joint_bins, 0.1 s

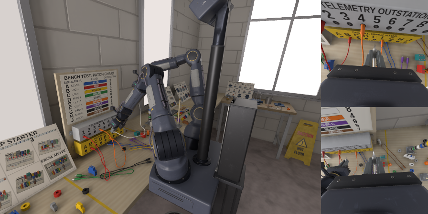R joints -14 18 -5 91 -29 46 20, 569 -216 385, 50 -1 -87, -1 -100 0, 11. L joints -51 62 -37 94 -18 10 47, 587 -5 172, 58 -1 -82, -1 -100 0, 11. Torso joints 582. Base. Camera -167 678 679, 47 -82 -32, -86 -51 4

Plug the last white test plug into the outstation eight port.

128 128 128 128 128 128 128 0 134 140 129 121 130 122 129 0 128 128 128 128
